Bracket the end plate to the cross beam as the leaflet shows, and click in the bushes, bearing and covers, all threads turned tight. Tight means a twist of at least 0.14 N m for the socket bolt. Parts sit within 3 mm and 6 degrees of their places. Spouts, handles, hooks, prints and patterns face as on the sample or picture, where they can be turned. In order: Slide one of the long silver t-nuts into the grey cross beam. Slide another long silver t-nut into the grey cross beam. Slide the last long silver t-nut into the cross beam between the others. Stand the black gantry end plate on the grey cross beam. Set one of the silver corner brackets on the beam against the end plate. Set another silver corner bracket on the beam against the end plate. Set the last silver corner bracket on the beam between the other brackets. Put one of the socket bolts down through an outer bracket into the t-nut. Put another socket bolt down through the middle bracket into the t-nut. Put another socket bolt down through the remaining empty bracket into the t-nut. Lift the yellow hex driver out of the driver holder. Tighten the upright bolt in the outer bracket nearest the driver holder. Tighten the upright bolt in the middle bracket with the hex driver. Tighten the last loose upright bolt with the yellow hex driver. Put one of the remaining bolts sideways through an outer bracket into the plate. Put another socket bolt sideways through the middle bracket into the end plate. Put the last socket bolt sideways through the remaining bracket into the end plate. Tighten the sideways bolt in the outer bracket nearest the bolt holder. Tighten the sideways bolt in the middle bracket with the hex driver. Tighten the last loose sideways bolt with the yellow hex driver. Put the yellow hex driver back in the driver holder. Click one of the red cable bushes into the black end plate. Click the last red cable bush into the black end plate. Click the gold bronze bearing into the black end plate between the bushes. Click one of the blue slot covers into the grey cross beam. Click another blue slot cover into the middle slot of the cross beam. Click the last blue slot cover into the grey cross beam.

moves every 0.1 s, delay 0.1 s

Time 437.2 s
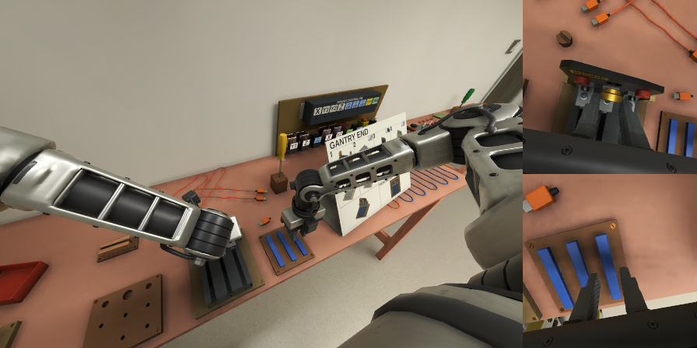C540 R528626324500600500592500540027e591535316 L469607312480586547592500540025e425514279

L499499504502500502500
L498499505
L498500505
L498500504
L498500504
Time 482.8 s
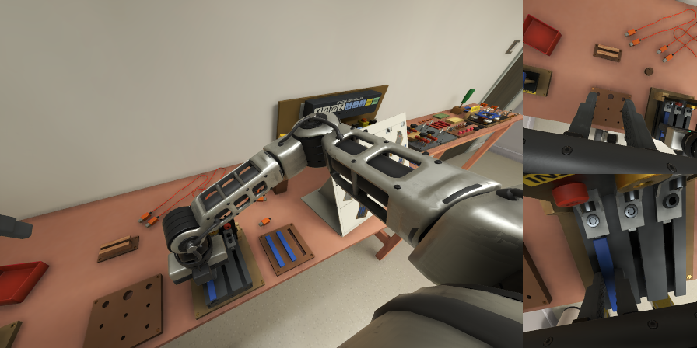C540 R467622293500600500592500540014e527542325 L407560286485593535592500540034e375516207

R501499498500500500509
hold
hold
hold
R500497500
R501492501
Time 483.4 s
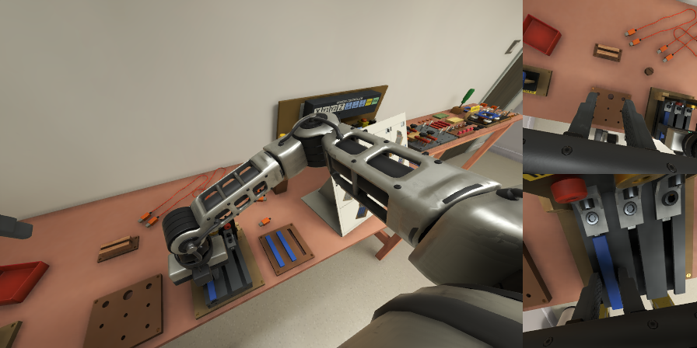C540 R467621293500600500592500540023e527542325 L407560286485593535592500540034e375516207

R506487503
R514485507500500500504
R526488514
R537492520
R547498525
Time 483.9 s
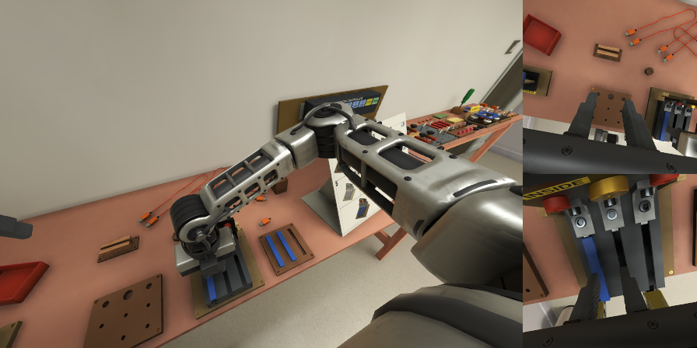C540 R473615296500600501592500540027e534537327 L407560286485592535592500540034e375516207

R552503528e557491503
R554506529
R553508529
R552512527
R549514525500499499500
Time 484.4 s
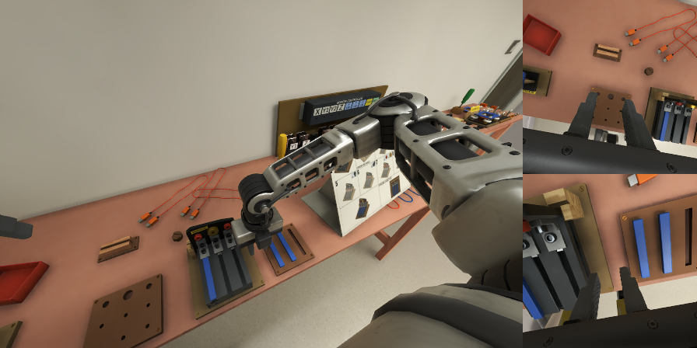C540 R500617310499600500592500540027e565534327 L407560286485592535592500540034e375516207

R540516519
R528517514
R515515508
R506511503
R502505501
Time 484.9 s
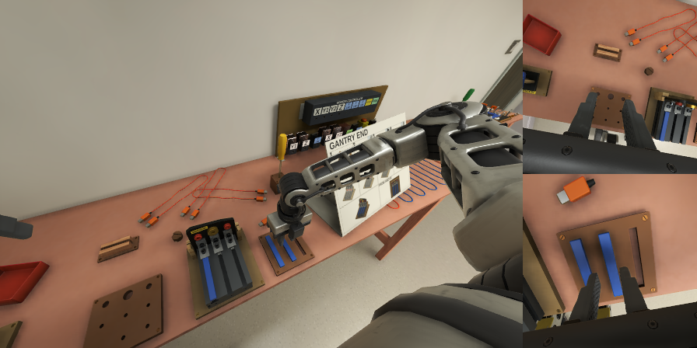C540 R519625319500600500591500541027e582536321 L407560286485593535592500540034e375516207

hold
hold
hold
R499503500
R499507500
R500510500
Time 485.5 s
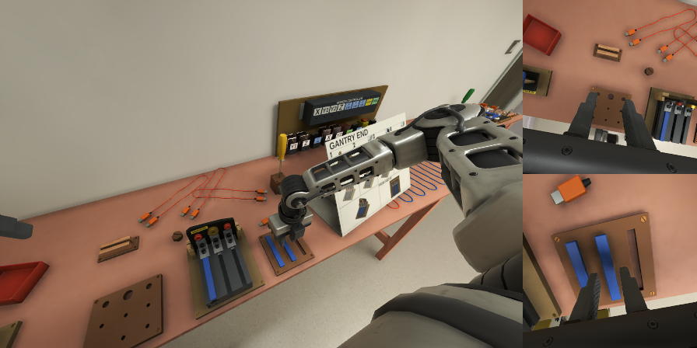C540 R519627320500600500591500541027e582537321 L407560286485592535592500540034e375516207

R500512499499501501500
R499510499
R500508500500500500500
Re496498502
hold
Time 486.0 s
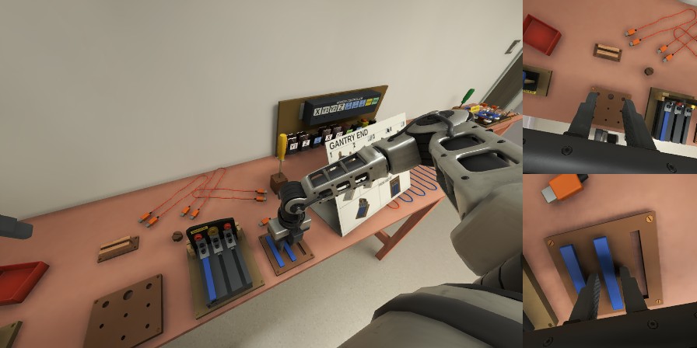C540 R519632320500600500592500540027e581540321 L407560286485592535592500540034e375516207

hold
R500500500500500500482
hold
hold
hold
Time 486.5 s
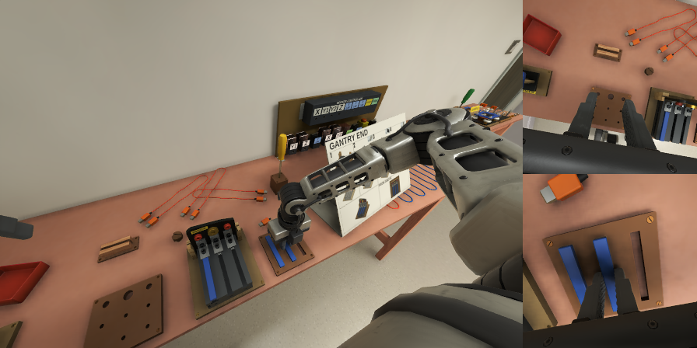C540 R519632320500600500592500540014e580539322 L407560286485593535592500540034e375516207

R500500500500500500494
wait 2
R500499500
R500498500
R500496500
R500494500
R498489498
R494484496
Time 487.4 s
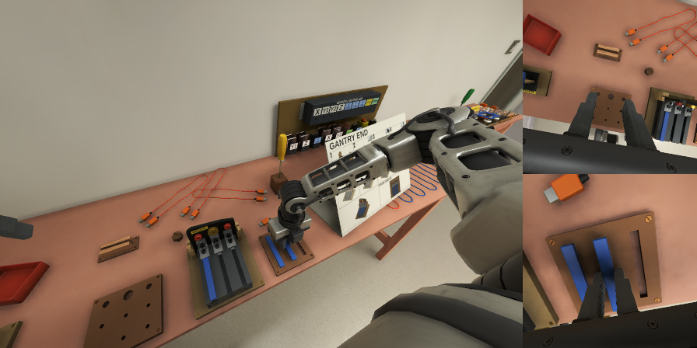C540 R519630320500600500592500540014e581538321 L407560286485593535592500540034e375516207

R485478491
R476474484
R467472478
R460472473
R457473471
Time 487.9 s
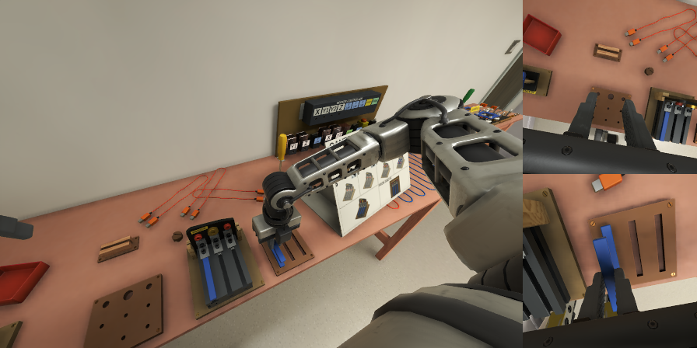C540 R507617312500600500592500540014e574534324 L407560286485592535592500540034e375516207

R457475470e451490509
R456483473e449493506
R456492478e449498502
R461506485
R468516492
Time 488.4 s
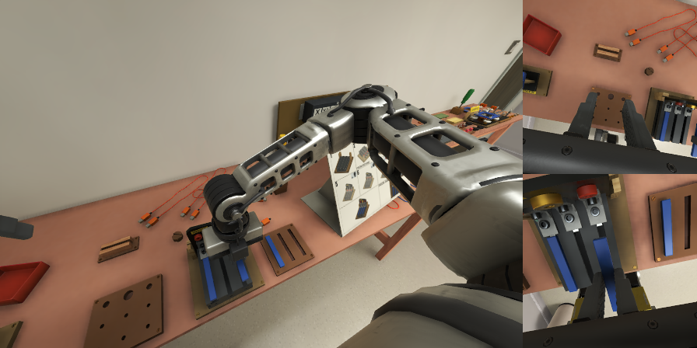C540 R484609298500600500591500540014e548531329 L407560286485592535592500540034e375516207

R480521496
R490521499
R496516500
R499509501
R500504501
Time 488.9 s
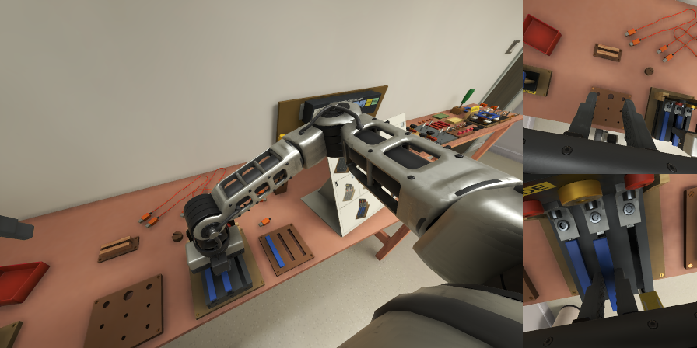C540 R476618297500600500592500540014e536538327 L407560286485593535592500540034e375516207

hold
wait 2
R501501500
R501503500500501500500
R501506499
R500508500
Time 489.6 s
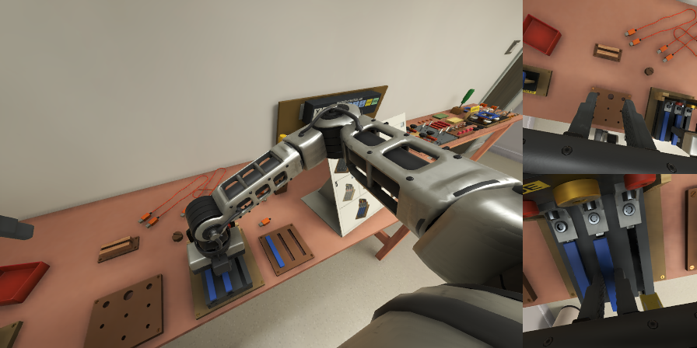C540 R476619297500600500592500540014e536539327 L407560286485593535592500540034e375516207

R500508500
R500508500
R500510500
R500513500
R501515500
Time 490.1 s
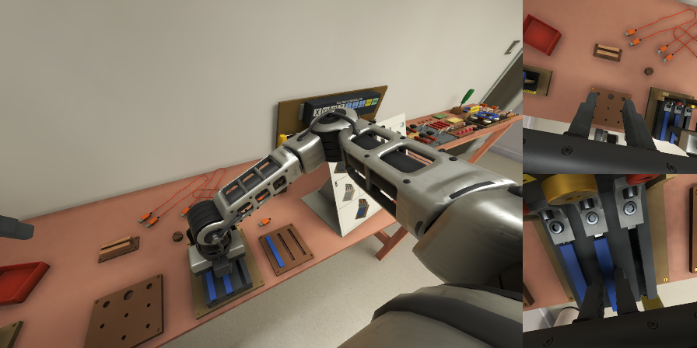C540 R476622297499600500592500540014e536541327 L407560286485592535592500540034e375516207

R501517500
R501518500
R501517500
R501515499
R502511498
R502507498
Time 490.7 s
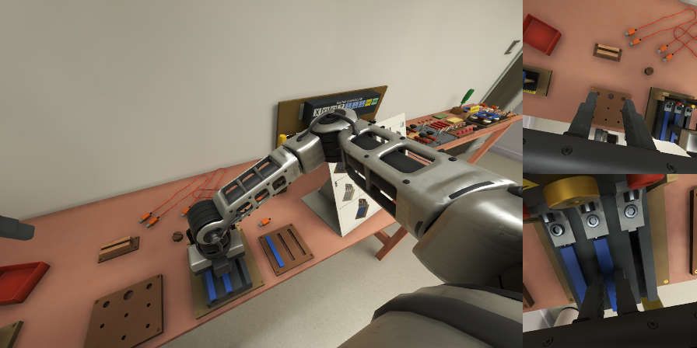C540 R475622298499600500592500540014e536541327 L407560286485592535592500540034e374517207

R502502498
R501499498
R501497498
hold
hold
hold
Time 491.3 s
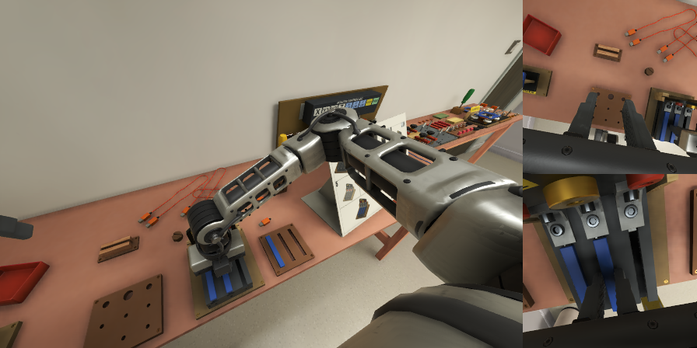C540 R476622297499600500592500540014e536540327 L407560286485593535592500540034e375516207

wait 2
R501498498
R501498498500500499510
R501498498500500499509
hold
R500497500
R501493500
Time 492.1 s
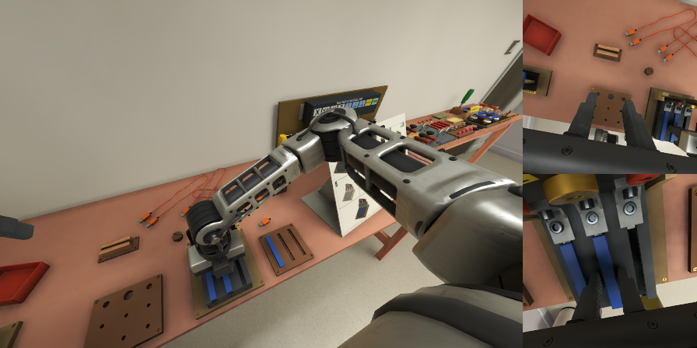C540 R476622297500600500592500540023e536540327 L407560286485592535592500540034e375516207

R505489502
R510486506500500500504
R521488512
R531493518
R541501523
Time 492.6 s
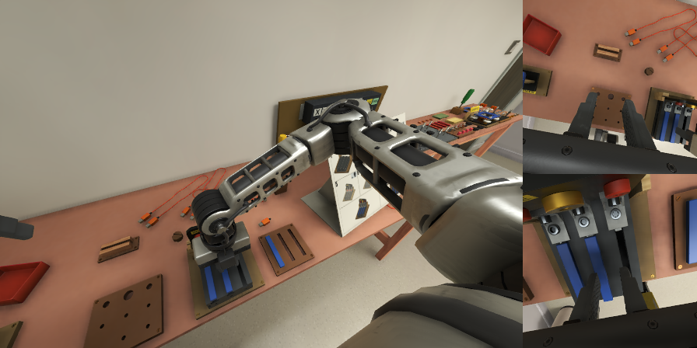C540 R481616299500600500592500540027e542536328 L407560286485593535592500540034e375516207

R546506526
R546511525e550496495
R542515523
R533517518
R523518513
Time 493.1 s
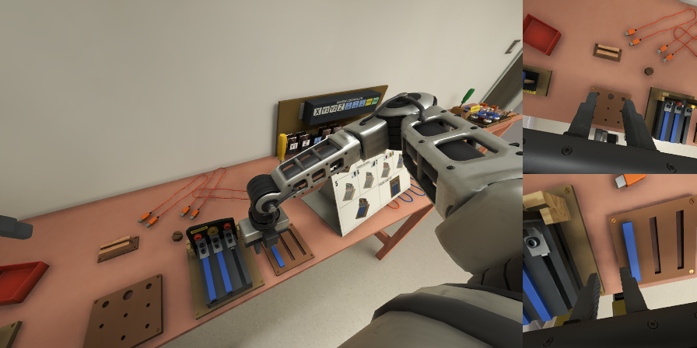C540 R504619312500600500592500540027e568534326 L407560286485593535592500540034e375516207

R512516507
R505511503
R501505501
hold
hold
